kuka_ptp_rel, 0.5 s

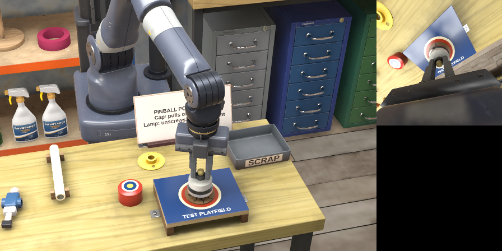R joints -16 40 65 0 75 -145, 569 144 106, 0 0 -100, 33 94 0, 21. Torso joints 416. Camera 1597 -119 1036, -78 18 -60, 21 98 2

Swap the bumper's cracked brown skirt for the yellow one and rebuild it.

PTP_REL {A1 -0.04, A2 0.00, A3 -0.04, A4 -0.14, A5 0.11, A6 -20.55}
GRIP(13.6)
